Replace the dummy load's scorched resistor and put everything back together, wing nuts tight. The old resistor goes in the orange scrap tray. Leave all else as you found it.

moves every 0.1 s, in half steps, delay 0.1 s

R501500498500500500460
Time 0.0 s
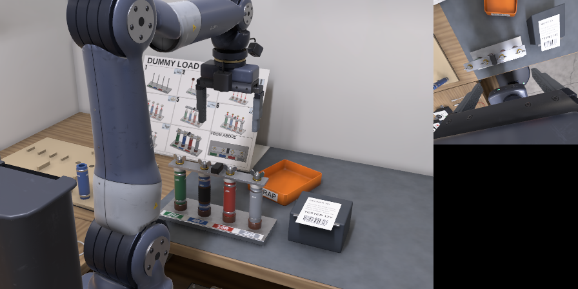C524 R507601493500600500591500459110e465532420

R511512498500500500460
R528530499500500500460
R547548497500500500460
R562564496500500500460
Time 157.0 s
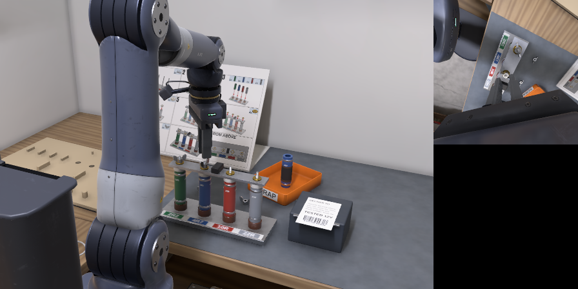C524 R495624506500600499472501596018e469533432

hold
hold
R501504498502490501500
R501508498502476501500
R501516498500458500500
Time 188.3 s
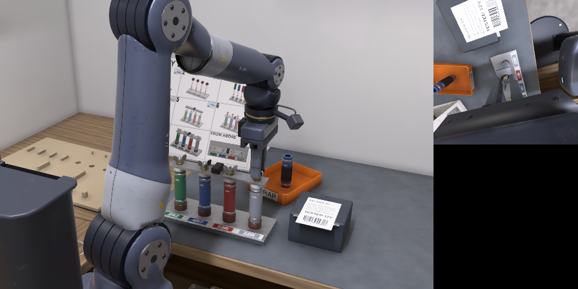C524 R524629493499600500459499409018e476534433

R510468517
R519486531500498500482
R515498526
hold
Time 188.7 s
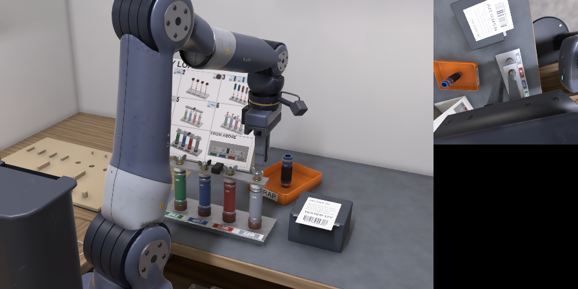C524 R526624497499600500459499409009e477534435

hold
R501500498
R501512498
R502522497500498500500
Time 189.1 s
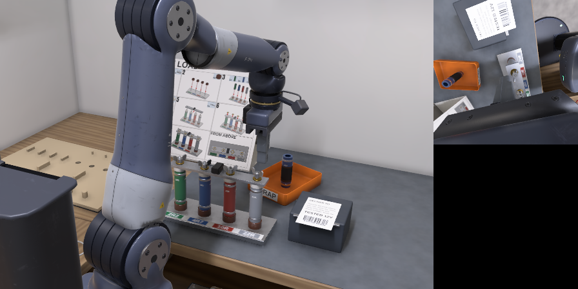C524 R527624498500600500459500409000e478534436

R511518486500482500500
R517508470500466500500
R510500460501458498500
R495498459501456498500
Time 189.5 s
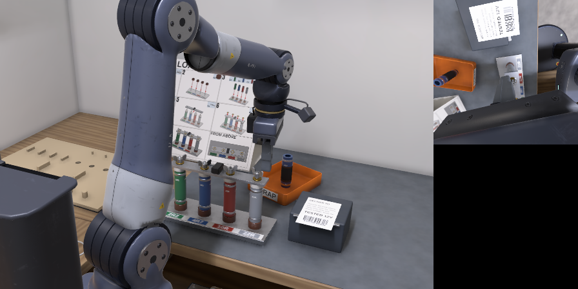C524 R529627494500600500475500403000e478534435

R478500466500454500500
R468500476499454502500
R460500493500456500500
R460500510500458500500
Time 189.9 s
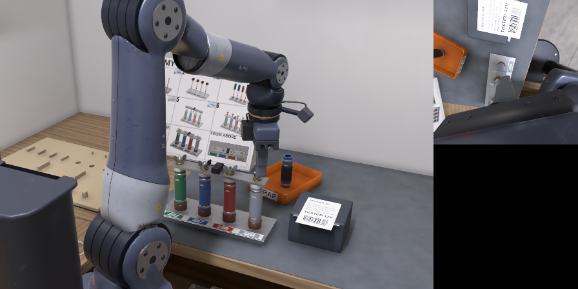C524 R524627488500600500510500400000e474533430

R469500525500458500500
R484500535500456500500
R500498540500456500500
R516498539500456500500
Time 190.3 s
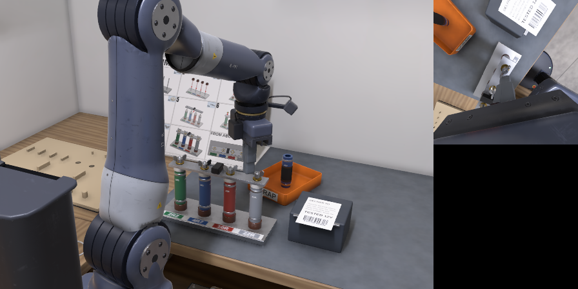C524 R519627493500600500541500409000e473533430

R531500525500456500500
R540500512500456500500
R542500494500456500500
R535500476500458500500
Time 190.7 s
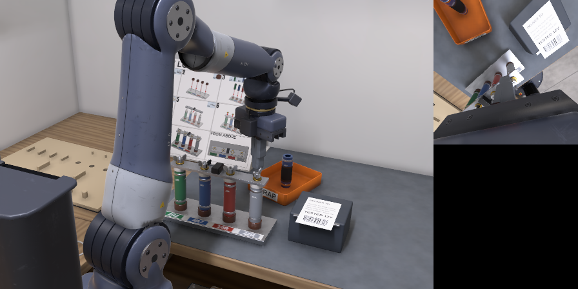C524 R525628498500600499569500428000e477534436

R522498464501458498500
R506500458500456500500
R487500461500456500500
R474500468500456500500
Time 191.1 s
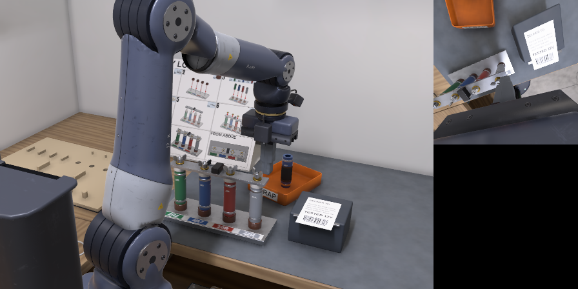C524 R529628491499600500589500454000e477534434

R463498483500456500500
R458500499498456499500
R463500517498456499500
R472498531500456500500
